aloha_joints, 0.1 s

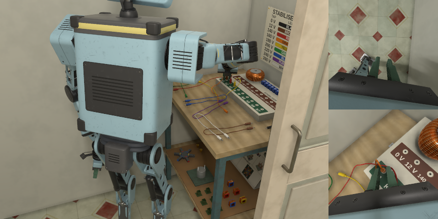R joints 89 38 -107 66 -111 34 -145, 662 -308 886, 56 7 -82, 15 -99 1, 19. L joints 31 25 -123 62 29 -41 33, 34 288 474, -15 21 -97, 88 47 -4, 20. Torso joints 508. Base. Camera -1054 -536 1682, 80 30 -52, 34 -94 -2
[0.540, 0.435, -2.150, 1.090, 0.509, -0.713, 0.580, 0.18, 1.546, 0.657, -1.863, 1.148, -1.931, 0.597, -2.527, 0.17, 0.508, 0.000, 0.000, 0.000]

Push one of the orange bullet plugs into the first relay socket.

[0.539, 0.434, -2.151, 1.087, 0.513, -0.711, 0.578, 0.18, 1.544, 0.655, -1.863, 1.142, -1.923, 0.598, -2.534, 0.23, 0.509, 0.000, 0.000, 0.000]
